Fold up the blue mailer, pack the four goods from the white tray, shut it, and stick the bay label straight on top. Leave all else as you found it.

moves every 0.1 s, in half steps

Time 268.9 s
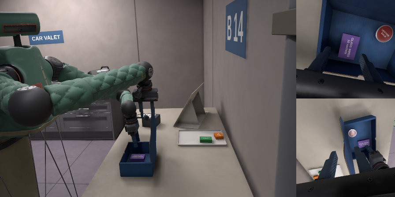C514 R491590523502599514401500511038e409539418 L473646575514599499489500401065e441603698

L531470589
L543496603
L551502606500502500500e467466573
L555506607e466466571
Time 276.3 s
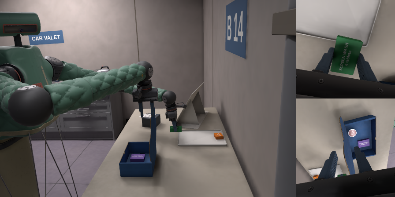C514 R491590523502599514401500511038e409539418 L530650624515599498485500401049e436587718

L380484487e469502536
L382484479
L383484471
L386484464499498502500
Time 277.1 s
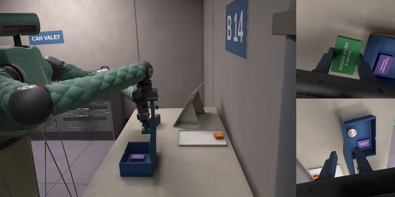C514 R491590523502599514401500511038e409540418 L487644606514599498487500401049e430591723

L448490390
L453492389
L457492390
L459494389e545530399
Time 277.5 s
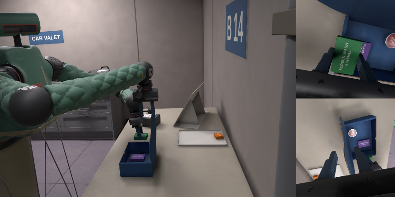C514 R492590523502599514401500511038e409539418 L477643582514599499488501401049e439599705

L464496389498498499500e543526396
L467498385e540528389
L472502389e533528389
L476508395500500500500e526524393
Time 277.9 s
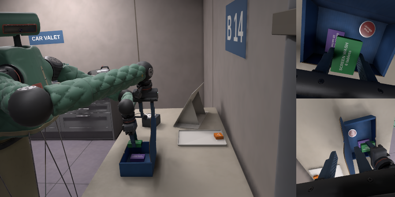C514 R491590523502599514401500511038e409540418 L470643558514599499489500401049e447604683

L483536425e509528423
L488566454e493534451
L493586483e482538479
L499588497e479536493
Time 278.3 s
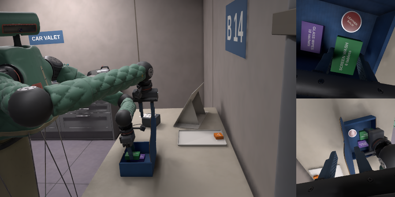C514 R491590523502599514401500511038e410539418 L468655546514599499489501401049e447611672

L499580504e480532497
L499558504498500499512e485524495
L497532501
hold
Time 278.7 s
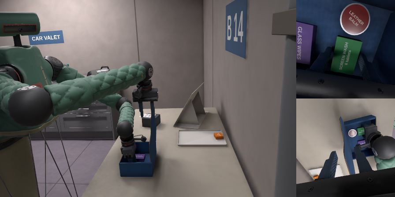C514 R491590523502599514401500511038e409539418 L468669546514599498489500401061e443616672

hold
hold
hold
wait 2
L501498503
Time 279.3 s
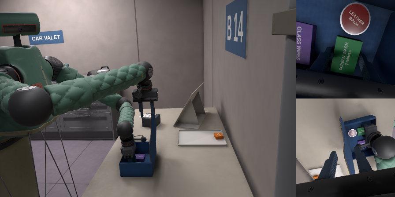C514 R491590523502599514401500511038e409539418 L468669546514599498489500401061e443616673

hold
hold
hold
L497450503
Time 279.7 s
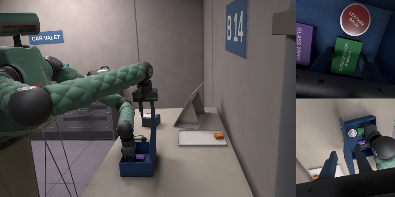C514 R491590523502599514401500511038e409539418 L468668547514599498489500401061e443616673

L499404504
L502382513e528454503
L502396530e524454517
L509430560501498498500e507464547
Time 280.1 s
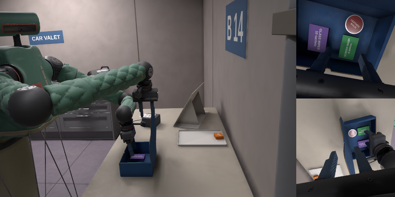C514 R491590523502599514401500511038e409539418 L469648549514599498489500401061e448608675

L517464588501498496503e490474575
L526490606501498496500e476478591
L533498610499498496504e468478595
L537504610499498496500e464478593
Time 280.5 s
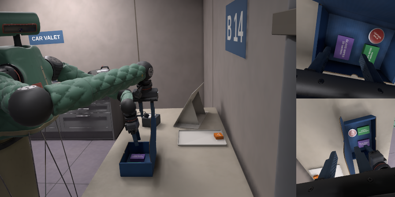C514 R491590523502599514401500511038e409539418 L475644572517598498490500400065e443602694

L538504606499498496500e464476587
L545502606500498494500e464474583
L548500603500498494503e464472575
L548502603500498494500e464472570
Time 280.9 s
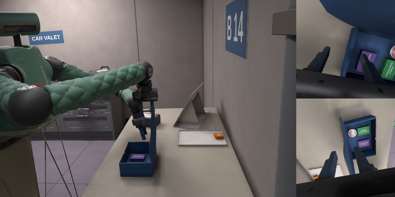C514 R491590523502599514401500511038e409539418 L483645591521598498491500400068e435596713

L549502605500496494500e462472568
L549504599e464478557
L559502594499498496503e469476547
L572504579500498494500e484480528
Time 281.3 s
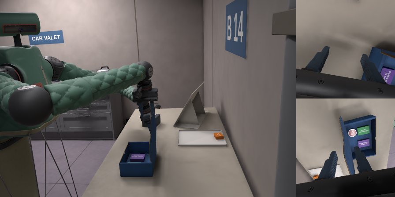C514 R491590523502599514401500511038e409539418 L497647615525597498494500400071e427590727

L588504564501496492500e499488508
L600504542500496494500e516498484
L609502528500498494503e529500470
L609502522501498492500
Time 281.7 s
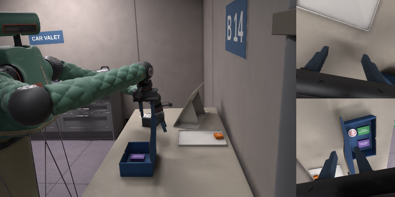C514 R492590523502599514401500511038e409539418 L516648623528596499495500400074e428587728

L613500523501498492500
L609502520500498494500
L613502517500498494500
L611504510501496492500e549504436
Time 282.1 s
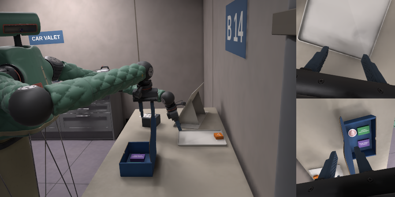C514 R491590523502599514401500511038e409539418 L543650628533595499497500400074e434588720

L613504504501496492500e554502427
L612502500500498494500e554502421
L611500495500498494500
L609498495500498494500
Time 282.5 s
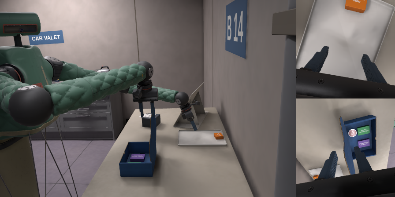C514 R492590523502599514401500511038e409539418 L568651629536593500499500400074e444587707

L610500493500498494500
L610502493501498492500
L612500493501498492500e560488372
L607502496500498494500e559482362
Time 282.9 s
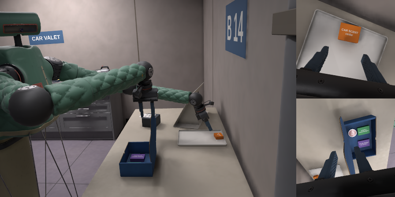C514 R492590523502599514401500511038e409539418 L592652629540592500500500400074e454586688

L602498497500498494500e558476346
L565500496
L524494498
hold
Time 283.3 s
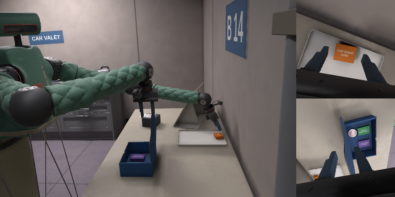C514 R492590523502599514401500511038e409539418 L603653628541591501501500400074e461583671

hold
L496524499
L499556497
L497570497
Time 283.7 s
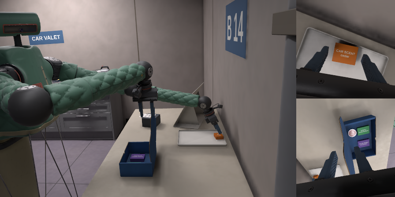C514 R491590523502599514401500511038e409539418 L604661628542591500501500400074e461585668

L496560499
L494534500
L494506500
L495492503
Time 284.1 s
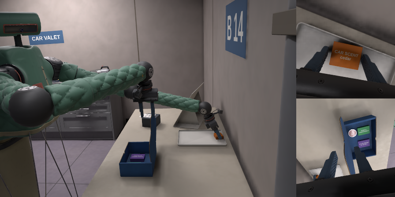C514 R491590523502599514401500511038e409539418 L603668628542591501501500400074e460589664

L495494503501500498497
hold
L496496501500500500497
hold
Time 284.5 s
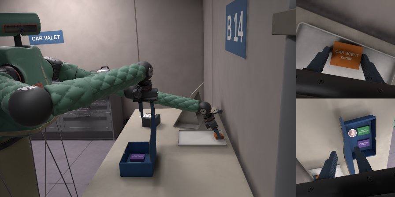C514 R491590523502599514401500511038e409539418 L603668628542591501501501400068e460589664

L496494501498500499497
hold
L495494503500500500497
L496494501
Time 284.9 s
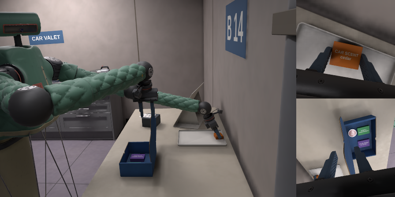C514 R491590523502599514401500511038e409539418 L603668628542591500501500400062e460589664

L496494501500500500497
hold
L496494501500500500497
hold
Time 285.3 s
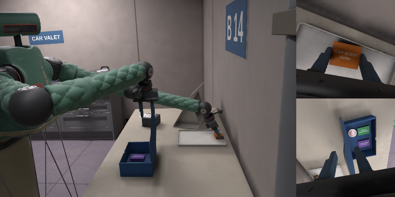C514 R491590523502599514401500511038e409539418 L603668628542591501501500400059e460589664

hold
hold
L493458502
L489426501
L463426502e494484544
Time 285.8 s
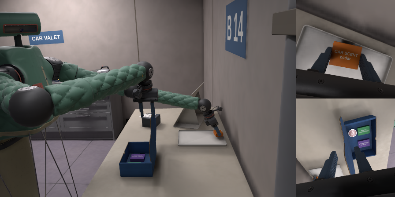C514 R492590523502599514401500511038e409539418 L603660628542591501501500400059e460587669

L430454500e481500568
L406470502500502500500e465512585
L393476498e462516582
L387484496e457516576
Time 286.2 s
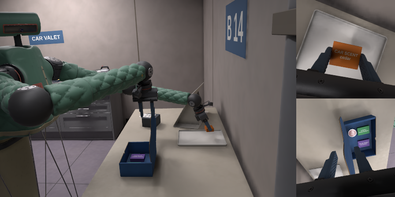C514 R491590523502599514401500511038e409539418 L585653628543590501500501400059e452587692

L386484493497502501500e460512569
L384486493499504502500e459510564
L386484493e462508557
L386488493499502502500e461508552
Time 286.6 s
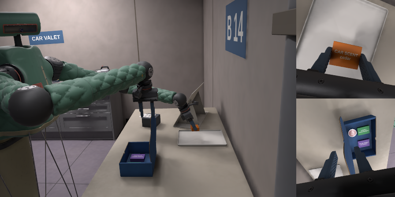C514 R491590523502599514401500511038e409539418 L562650626543590500498501400059e442588710

L388486494500502500500e463506549
L386486493500504500500e463504547
L387486491e465502541
L386486489499502502500e466502537
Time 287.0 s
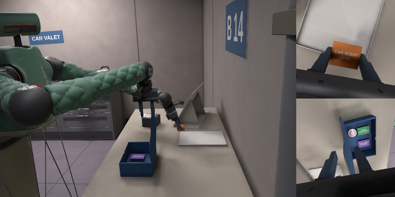C514 R491590523502599514401500511038e409539418 L538647625543590499496501400059e432588722

L386486483499502502500e471504530
L387486477499502502500e475504525
L389488471499504502500
L390490469
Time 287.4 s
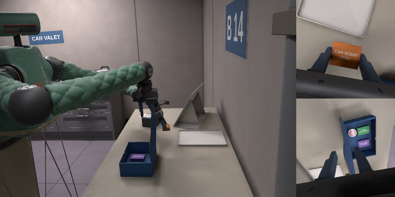C514 R491590523502599514401500511038e409539418 L518645622543590498495500400059e425587730

L391490466
L398490453500502500500
L407488437500504500500e515518475
L424490418e533526452
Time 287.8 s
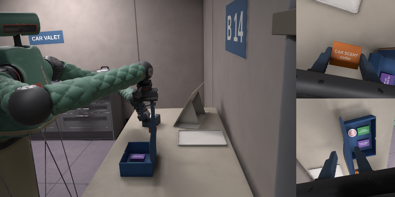C514 R491590523502599514401500511038e409540418 L494643612543590497493500400059e423590730

L438490403499504502500e544534432
L449496394e549542417
L457498397502502501500e548542413
L464500395500502500500e548540407
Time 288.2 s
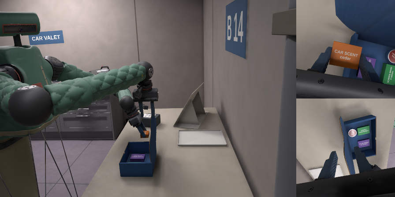C514 R492590523502599514401500511038e409539418 L483642591542591496491500400059e432598716

L470502395500504500500e545538403
L496514412e538532413
L522526434e527524431
L541542459e516520453
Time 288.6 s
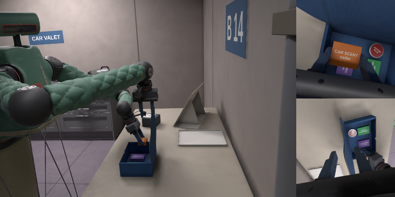C514 R491590523502599514401500511038e409539418 L482646572542591496489501401059e440604699

L546554475e505522466
L532570494e494526481
L513578500e487528489
L501572503e485528493
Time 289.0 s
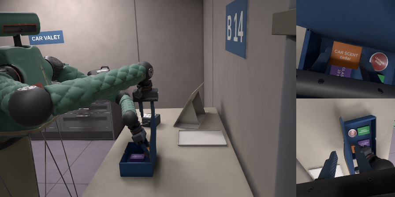C514 R491590523502599514401500511038e409539418 L489660568542591496489501401059e439609694

L499554502498500499513e488522492
L499528502
hold
L497498503
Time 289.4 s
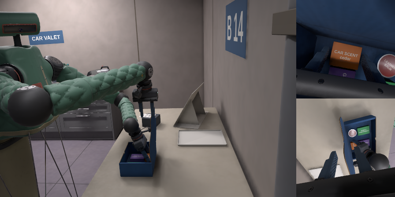C514 R491590523502599514401500511038e409539418 L489668568542591495489500401072e437612694

hold
hold
hold
R506500540 L497450501
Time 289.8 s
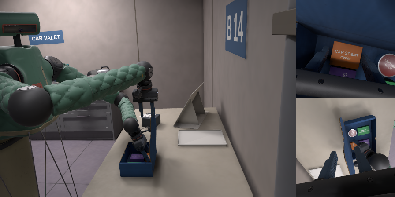C514 R492590523502599514401500512038e409539418 L489667569542591495489500401072e437612694

R514504577499498502500 L494406504
R517506592499498504500e569506570 L476396515e519462513
R516510585501498504494e561504565 L452408528502502501494
R507522559e540516545 L449422546503516503500
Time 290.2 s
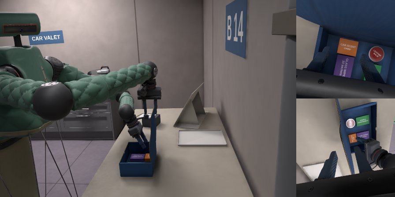C514 R495593541499599514401498510036e421540430 L483647572542591495487500401066e440605698

R501536534500500500488 L458432562504534508489
R499546516 L473438580507552511500
R497546509500500500487 L485446590510562514491
R499530504 L493446597509568516500
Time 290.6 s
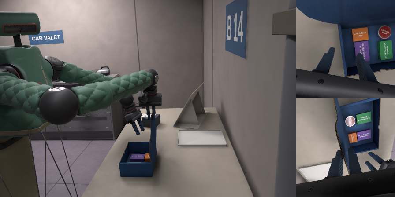C514 R495602545499599514401497510013e423545433 L478635589530594486451503413048e435591717

R499508502500500500487 L494446593508568515493
R498498499 L502444583504566512500
R494496498499500496500 L510440571500564506494
R482500498499500483500 L523438552490562499500
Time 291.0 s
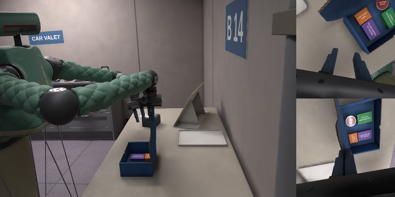C514 R496602545500599514401498510002e423545433 L479625604517596478419501441035e426576735

R466502499498500470500 L537432540482566492495
R447506501495500452500e468498464 L545428524475566487500
R436510502493500439500 L552424515469564485496
R434516503493498432500 L551426511467560485500
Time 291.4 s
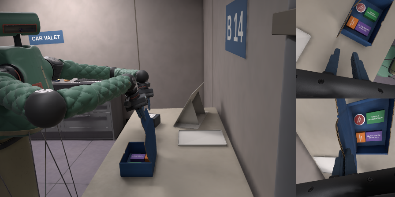C514 R485604546537593510407536510002e416544425 L489609612507588453401502489026e419569743

R442520504493498432500e476526477 L549434512472556484500e503492499
R454522504493498432500e484534490 L532456506480538489500
R470522502493500434500e491548495 L513480500
R480520502492500436500
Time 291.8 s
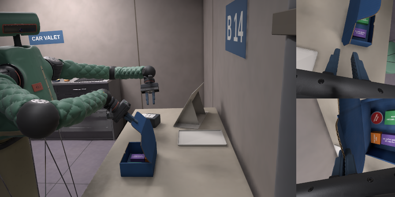C514 R477607547572569506431572507002e412551421 L495601613500582442401508510026e418567745

R485520499492500436500
R490522499493500434500 L496498499
R492522499493500434500e495580515
R494522500493500434500e498572518
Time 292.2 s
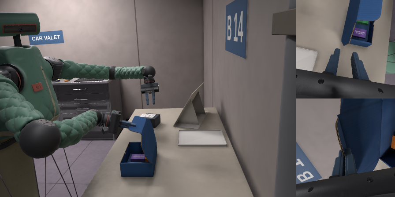C514 R474611547597524504476597503002e410567423 L495601613500582442401508510026e418567745

R496524499491500432500e501570523
R498524499492500430500e503568528
R501522498492500436500e508556532
R503512497496500463512e496544518
